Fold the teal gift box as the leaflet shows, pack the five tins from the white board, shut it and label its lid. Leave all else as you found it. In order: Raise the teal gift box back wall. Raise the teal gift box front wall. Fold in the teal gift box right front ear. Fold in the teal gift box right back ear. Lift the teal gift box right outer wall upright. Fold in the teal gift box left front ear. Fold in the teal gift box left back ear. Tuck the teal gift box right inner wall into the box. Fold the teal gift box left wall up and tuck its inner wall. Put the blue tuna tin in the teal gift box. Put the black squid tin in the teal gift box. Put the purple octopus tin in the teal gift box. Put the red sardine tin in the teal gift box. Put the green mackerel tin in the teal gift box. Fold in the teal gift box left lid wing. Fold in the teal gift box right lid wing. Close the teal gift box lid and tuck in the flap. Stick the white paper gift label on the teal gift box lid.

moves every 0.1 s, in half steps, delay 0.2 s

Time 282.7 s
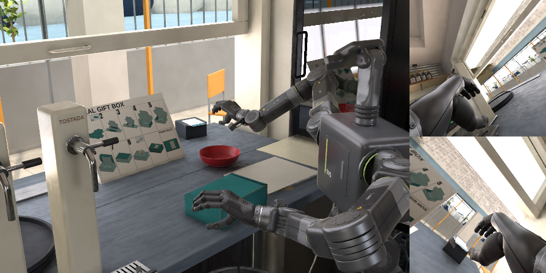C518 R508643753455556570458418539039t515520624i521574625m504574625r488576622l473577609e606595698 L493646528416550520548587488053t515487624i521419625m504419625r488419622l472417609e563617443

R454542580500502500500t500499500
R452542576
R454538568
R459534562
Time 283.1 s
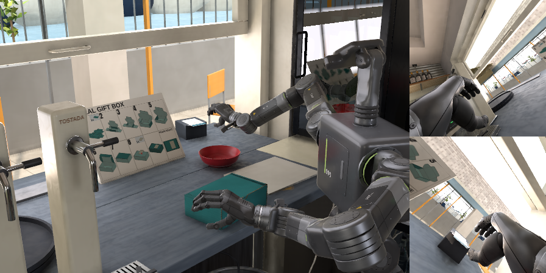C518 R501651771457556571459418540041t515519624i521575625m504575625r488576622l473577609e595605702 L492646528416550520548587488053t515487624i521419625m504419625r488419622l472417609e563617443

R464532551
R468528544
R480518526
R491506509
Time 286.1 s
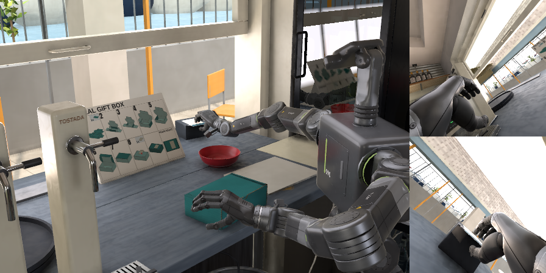C518 R487663795457556571459418540023t515527624i521565625m504564625r488565622l472568609e567628698 L492646528416550520549587488053t515487624i521419625m504419625r488419622l472417609e563617443

Rt500504500i500495500m500495500r500495500l500494500
Rt500504500i500495500m500495500r500495500l500494500
Rt500504500i500495500m500495500r500495500l500494500
Rt500504500i500495500m500495500r500495500l500494500
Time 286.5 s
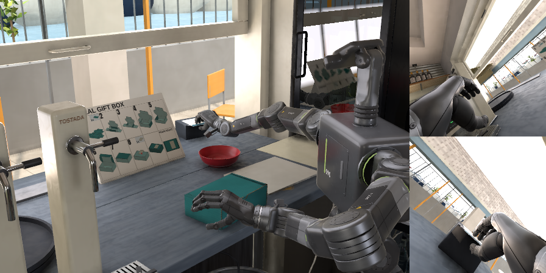C518 R487663795457556571459418540012t515532624i521559625m504558625r488559622l472561610e567628698 L492646528416550520549587488053t515487624i521419625m504419625r488419622l472417609e563617443

Rt500504500i500495500m500495500r500495500l500494500
Rt500505500i500500499m500500499r500495500
Rt500505500i500501499m500501499
Rt500505500
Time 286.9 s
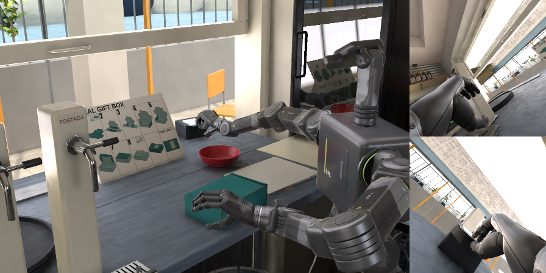C518 R487663795457556571459418540004t515536625i521556626m504555626r488553622l472554610e567628698 L492646528416550520549587488053t515487624i521419625m504419625r488419622l472417609e563617443

Rt501512496i499491498m500495499r500497500l500497500
Rt503524489i499483494m501490497
Rt504533481i498477490m501486494
Rt504530483r501494497
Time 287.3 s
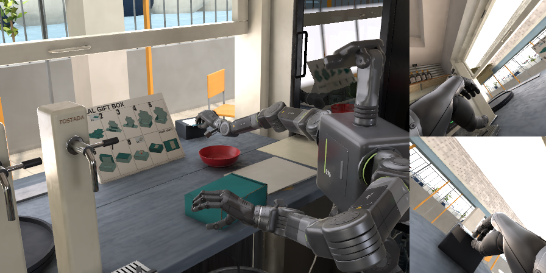C518 R487663795457556571460418540000t516542624i521556626m504555626r487550622l472551610e567628698 L492646528416550520548587488053t515487624i521419625m504419625r488419622l472417609e563617443

Ri497477490m501486493r501493496l501499500
Rt503528484i497477489
Rm501486493
Rr502495498
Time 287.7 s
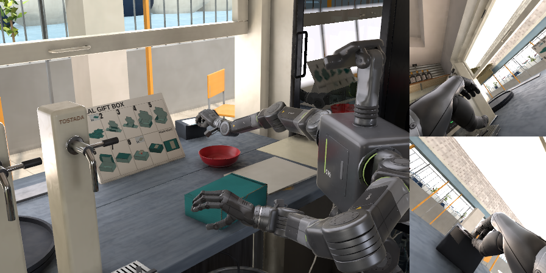C518 R487662795457555571460417539000t517543623i522555626m505554626r487549621l473550610e567628698 L492646528416550520549587488053t515487624i521419625m504419625r488419622l472417609e563617443

hold
hold
hold
R501500494
R502492492
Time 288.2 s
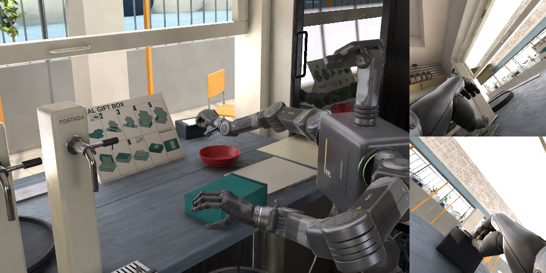C518 R487662795456555571460417539000t516543623i521555625m503554625r488549622l473550610e567628698 L492646528416550520549587488053t515487624i521419625m504419625r488419622l472417609e563617443

R503478490
R506466488
R509454482
R512450481
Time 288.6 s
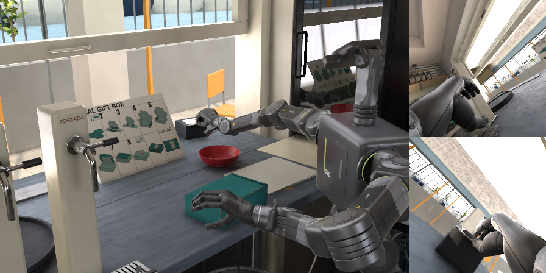C518 R487660794457556571459418540000t516543623i521554625m503551625r488548621l473550610e571625699 L492646529416550520549587488053t515487624i521419625m504419625r488419622l472417609e563617443

R510446485t503527485m502490494r500499499
R510442485
R512434481
R514430473500498500500t502526486m500488493
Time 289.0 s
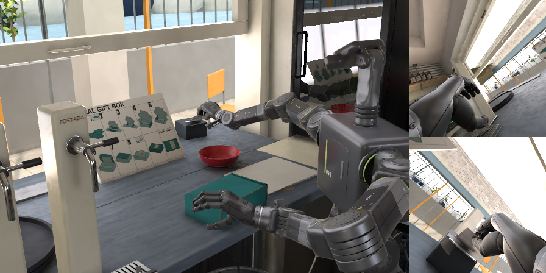C518 R489649791457556571459418540000t516545622i521554625m505552625r489545619l473550610e578618701 L492646528416550520548587488053t515487624i521419625m504419625r488419622l472417609e563617443

R524430458
R533434445
R541436433
R538442434
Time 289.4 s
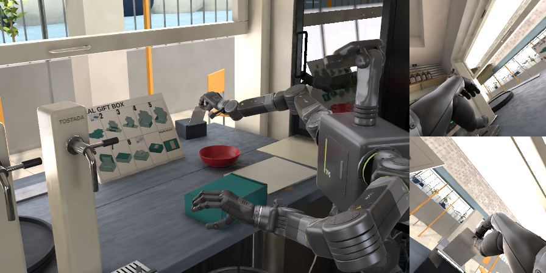C518 R493637784457556571459418540000t516544622i521554625m508552625r489545619l473550610e590609702 L492646528416550520548587488053t515487624i521419625m504419625r488419622l472417609e563617443

R526464455
R510486480
hold
hold
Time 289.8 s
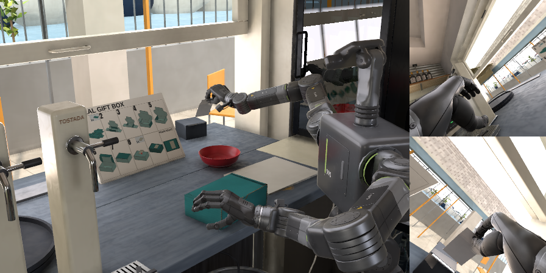C518 R499629775456556570459418540000t516544622i521554625m508552625r489545619l473550610e599602701 L493646528416550520548587488053t515487624i521419625m504419625r488419622l472417609e563617443

hold
Rt502526486m497487492
R500494496
R500492496
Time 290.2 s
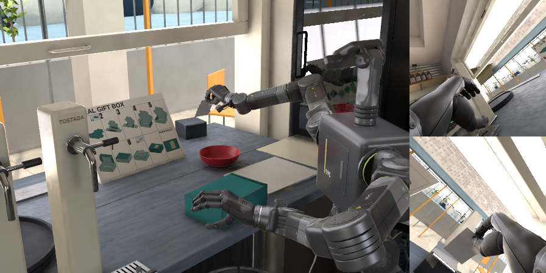C518 R499630775456556570459418540000t516544622i521554625m506552625r489545619l473550610e599602701 L492646528416550520548587488053t515487624i521419625m504419625r488419622l472417609e563617443

Rt504525486i498478489m504491495
hold
hold
R507498452502494501500t502525487m500488493
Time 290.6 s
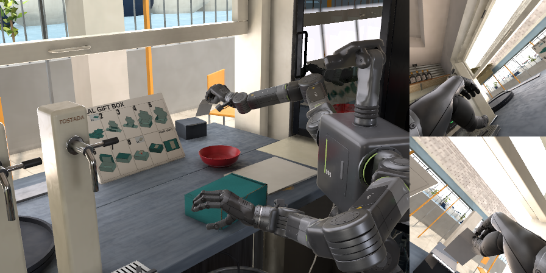C518 R499629775456556570459418540000t516544622i522554625m504552625r489545619l473550610e599601701 L492646528416550520548587488053t515487624i521419625m504419625r488419622l472417609e563617443

R513498405504486502500
R518498377504480505500
R520498378504480505500
R518500377504480505500
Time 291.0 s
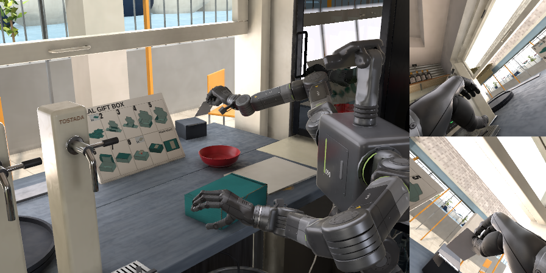C518 R501629761451554568457417535000t516544622i522554625m501552625r489545619l473550610e607598699 L492646528416550520548587488053t515487624i521419625m504419625r488419622l472417609e563617443

R515500379504480505500
R508500380504480505500
R502500377504478505500e528492490
R494500376504476505500e514494494
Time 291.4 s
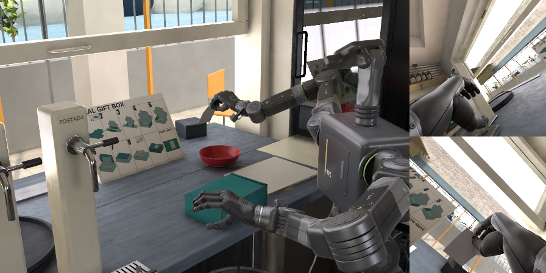C518 R504629738440550563456414527000t516544622i522554625m501552625r489545619l473550610e616596696 L492646528416550520548587488053t515487624i521419625m504419625r488419622l472417609e563617443

R486500378503476504500
R475500382503476504500
R467502384504476505500
R457502388504474506500t501524488m504488493
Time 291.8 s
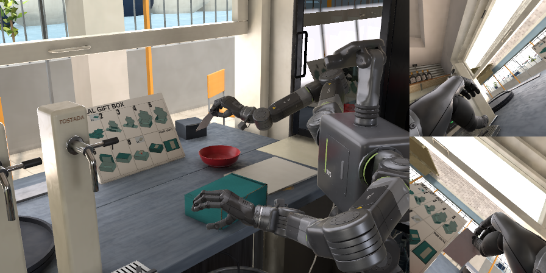C518 R502629714430547554455412518000t516544622i522554625m501552625r489545619l473550610e617596696 L493646528416550520548587488053t515487624i521419625m504419625r488419622l472417609e563617443

R450502391502474505500
R444500395502474505500
R440500397504474506500
R435500399504472506500
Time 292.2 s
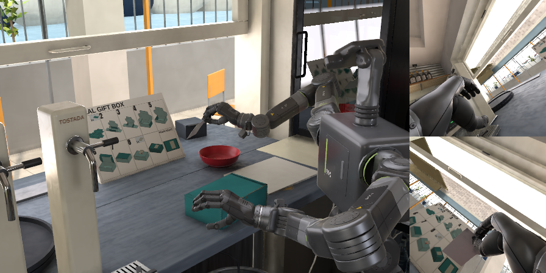C518 R493630692420543542456411509000t516544623i522553625m507552625r489545619l473550610e609601699 L492646528416550520548587488053t515487624i521419625m504419625r488419622l472417609e563617443

R432502400502474505500
R431500402502474505500
R432500400502474505500
R434500401504474506500
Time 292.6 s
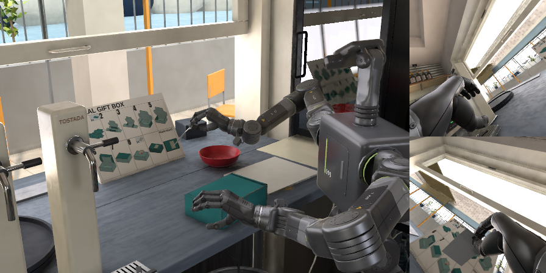C518 R479630672412539527459409500000t516544623i522553625m507552625r489545619l473550610e593609702 L492646528416550520548587488053t515487624i521419625m504419625r488419622l472417609e563617443

R434502401502474505500
R436502402502474505500
R439500408502474505500
R461500440503484504500
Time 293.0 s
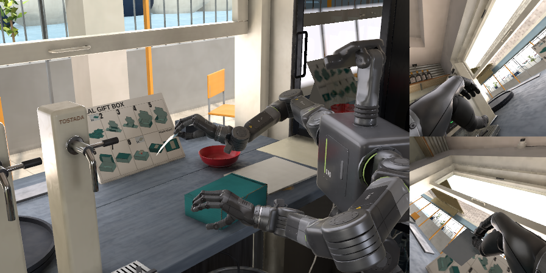C518 R466631653407536512463407492000t516544623i522553625m507552625r489545619l473550610e576618701 L492646528416550520549587488053t515487624i521419625m504419625r488419622l472417609e563617443

R484498474
R501496494500498500500t502525487m498487492
hold
hold
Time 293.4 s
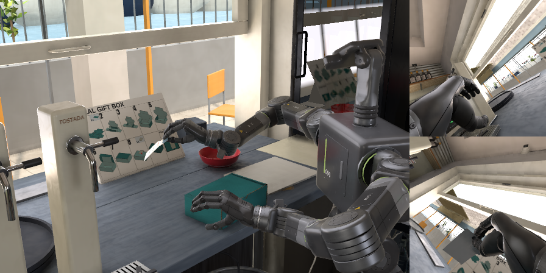C518 R460631645406534506465407488000t516544623i522553625m506552625r489545619l473550610e570622699 L492646528416550520549587488053t515487624i521419625m504419625r488419622l472417609e563617443

Rt503525487m503489494
hold
hold
R502500501
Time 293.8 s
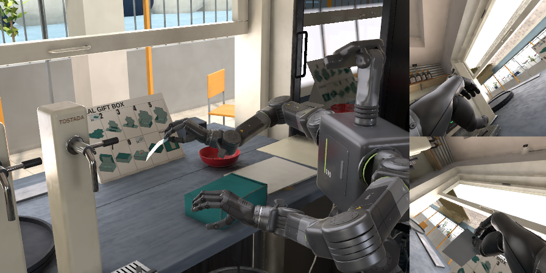C518 R461631645406534505465407488000t516544623i522553625m504552625r489545619l473550610e570622699 L492646528416550520549587488053t515487624i521419625m504419625r488419622l472417609e563617443

R502500501m500487492
hold
hold
Rt503525488m503489494
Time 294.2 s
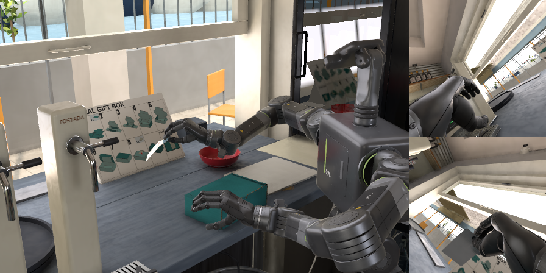C518 R461631645406534505465407488000t515544623i522553625m502551624r489545619l473550610e570622699 L492646528416550520549587488053t515487624i521419625m504419625r488419622l472417609e563617443

hold
R501498498 B500501497
B498505490
B496510478
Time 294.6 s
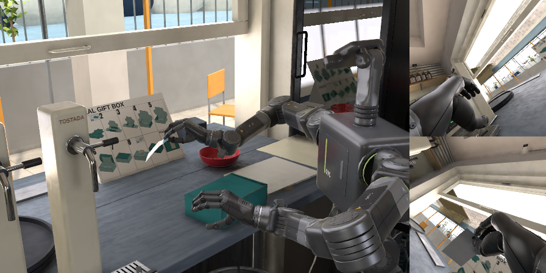C518 R461631645406534505465407488000t516544623i522553625m503552625r489545619l473550610e570622699 L492646528416550520549587488053t515487624i521419625m504419625r488419622l472417609e562617443

B495515466
B494519454
B492524445
Rt502524488i497478489m502488493 B491528436
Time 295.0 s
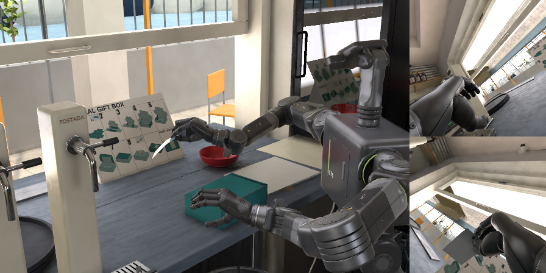C518 R471631653407534514464407491000t516544623i522553625m503552625r489545619l473550610e585622696 L492646533418550527547587484053t515487624i521419625m504419625r488419622l472417609e555617442

B491532428
B490534423
Rm499487492 B490535420
B490536418
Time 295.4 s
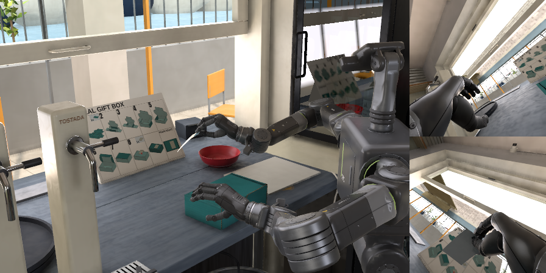C518 R496631665412534532463407499000t516543623i522553625m507552625r489545619l473550610e617622686 L493646544425550543543587475053t515487624i521419625m504419625r488419622l472417609e536617442

B490537416
B489535420
B490533423
B491531429
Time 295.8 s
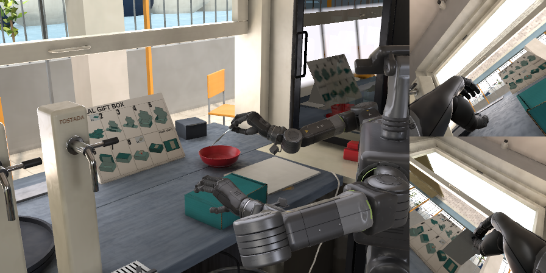C518 R529631673421534551464407507000t516543623i522553625m507552625r489545619l473550610e650622665 L497646556437550559536587465053t515487624i521419625m504419625r488419622l472417609e515617447

B492528436
B492524445
B493520455
B495515467
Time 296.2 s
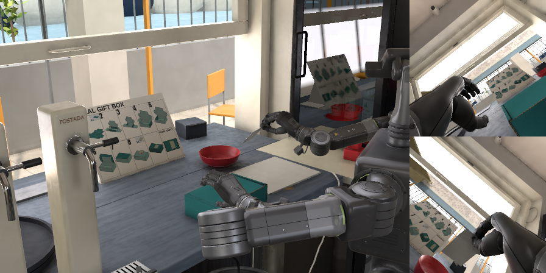C518 R555631674433534565466407514000t516543623i522553625m507552625r489545619l473550610e673622643 L502646565449550570529587459053t515487624i521419625m504419625r488419622l472417609e499617455

B497509478
B499504490
hold
hold
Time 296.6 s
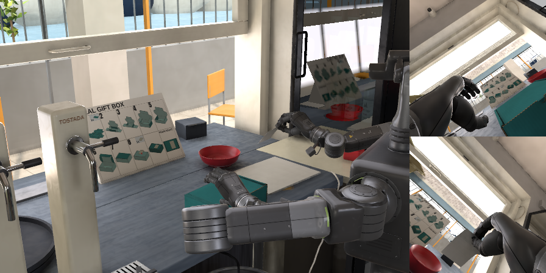C518 R565631673437534570467407516000t516543623i522553625m507552625r489545619l473550610e680622634 L504646568454550574526587457053t515487624i521419625m504419625r488419622l472417609e494617459

hold
hold
Rm498486492
hold
